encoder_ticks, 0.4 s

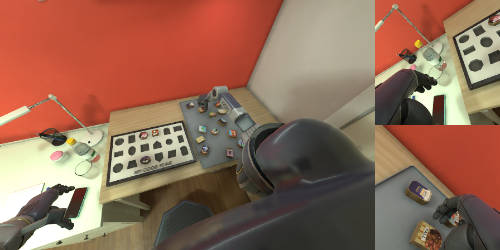R joints 59 52 -61 56 50 -50 -10, 602 -464 47, 3 0 -100, 100 -9 3, 55, tips 15 12 124, 24 82 125, 7 82 125, -10 40 66, -21 39 59. L joints 107 62 -99 141 46 -74 33, 330 272 187, 0 0 -100, -100 0 0, 96, tips 15 12 123, 21 -106 124, 4 -106 125, -13 -107 122, -28 -104 102. Torso joints 638. Base. Head -31 52. Camera 97 -39 673, 53 -31 -79, -51 -86 0
2717,2641,1356,2680,2617,1477,1934,55,15,12,124,24,82,125,7,82,125,-10,40,66,-21,39,59,3261,2758,925,3655,2569,1201,2426,96,15,12,123,21,-106,124,4,-106,125,-13,-107,122,-28,-104,102,638,0,0,2048,1700,2639

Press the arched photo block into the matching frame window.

2717,2639,1355,2684,2614,1476,1938,55,15,11,124,24,82,125,7,81,125,-10,41,67,-21,39,59,3261,2758,925,3655,2569,1201,2425,96,15,12,123,21,-106,124,4,-106,125,-13,-107,122,-28,-104,102,638,0,0,2048,1700,2639
